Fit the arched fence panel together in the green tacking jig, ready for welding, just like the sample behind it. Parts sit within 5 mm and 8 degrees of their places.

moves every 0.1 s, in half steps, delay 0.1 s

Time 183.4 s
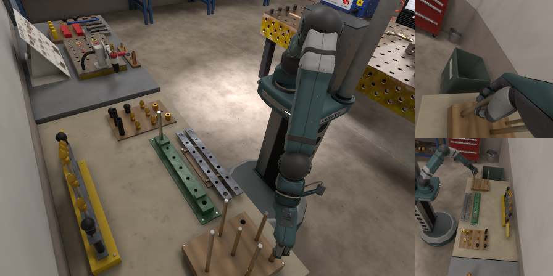C544 R556672331500600500477500403009t515534625i524558625m507558626e575560424

R498472499t501510497i499496499
hold
hold
Rm500494497
R502496501
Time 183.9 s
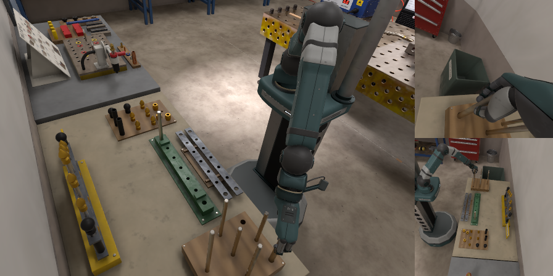C544 R556669331500600500476500403008t516534624i524558625m506558626e575559425

R502488501497500501500
R499474502496500500500
R499450506495500502500
R498432512495500502500
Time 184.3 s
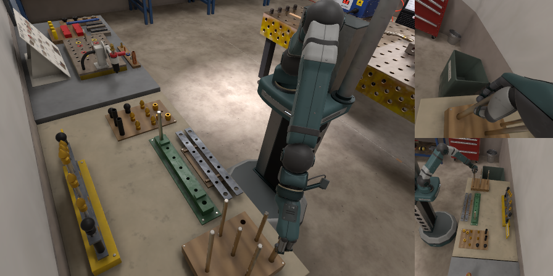C544 R556664331499600498476498403008t516534624i524558625m507558626e576556428

R497422526496502500500
R498424540
R502442563500502500500
R502462579500502500500
